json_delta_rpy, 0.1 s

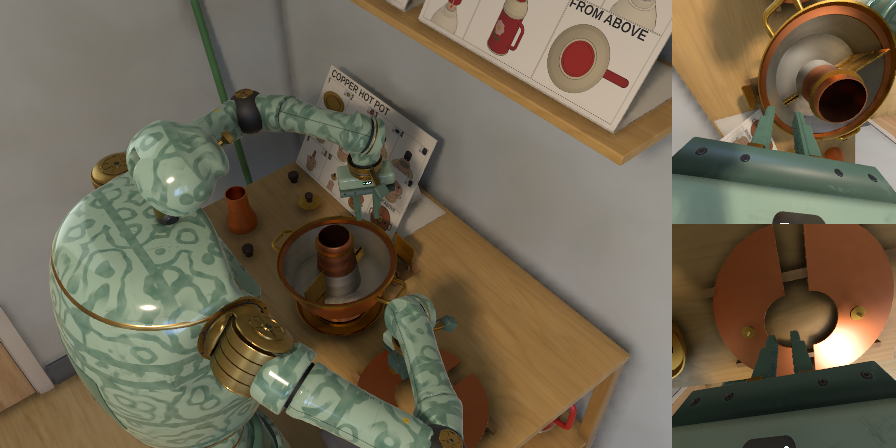R 375 -248 69, 2 0 -100, 5 -100 0, 19. L 486 30 254, -1 -1 -100, -88 48 1, 26. Base. Camera -120 -834 1309, 36 60 -72, 81 -58 -7

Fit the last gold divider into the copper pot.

{"left": {"position": {"x": 17.6, "y": 2.2, "z": -14.9}, "rotation": {"roll": 0.1, "pitch": 0.0, "yaw": 4.5}}}
